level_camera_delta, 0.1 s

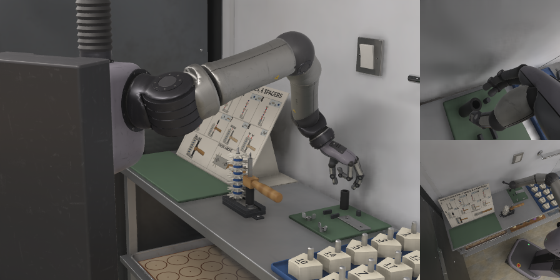R 337 513 1513, 9 98 15, 86 0 -51, 36, tips 12 15 105, 19 64 106, 5 64 106, -8 34 55. Base. Camera 593, 0 26 97, 100 0 0

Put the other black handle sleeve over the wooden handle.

R500504500500500500501t500500500i500500500m500500500r499500500 B500500500
